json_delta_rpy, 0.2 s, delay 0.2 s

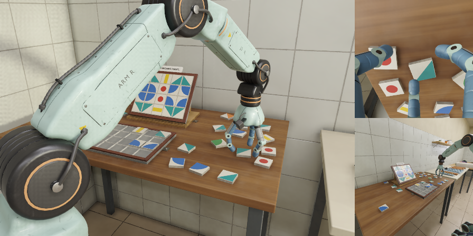R 566 -60 53, 0 0 -100, 35 94 0, 67, tips 0 -41 147, 36 21 147, -36 21 147. Base. Camera -171 -405 471, 70 61 -37, 65 -76 -1

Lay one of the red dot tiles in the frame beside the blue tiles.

{"arm": {"position": {"x": 4.7, "y": -9.6, "z": -6.9}, "rotation": {"roll": 0.0, "pitch": 0.1, "yaw": -0.4}}}
